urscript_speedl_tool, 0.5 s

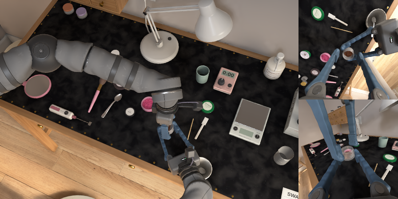R -8 1041 423, -37 14 92, 93 0 37, 36. L -6 1004 420, 0 100 0, -23 0 -97, 62. Camera 1140, -6 89 46, 100 7 0

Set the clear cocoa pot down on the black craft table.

speedl(in_tool([0.000, 0.000, 0.000, 0.00, 0.00, 0.00]), a=5) # right
rq_move(200) # right
speedl(in_tool([0.000, 0.000, 0.000, 0.00, 0.00, 0.00]), a=5) # left
rq_move(188) # left
